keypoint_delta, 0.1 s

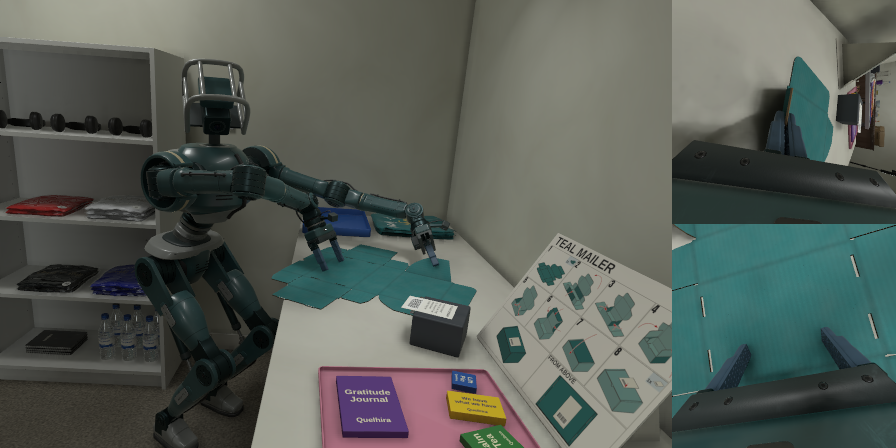R 21 484 1359, 46 85 -25, -47 0 -88, 99. L 352 463 1354, 25 59 -77, -34 -69 -64, 3. Base. Camera 502, 2 25 97, 100 -7 0

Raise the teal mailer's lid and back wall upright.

R501514498497504508495503499 L497490504500495498499489491 B500500500
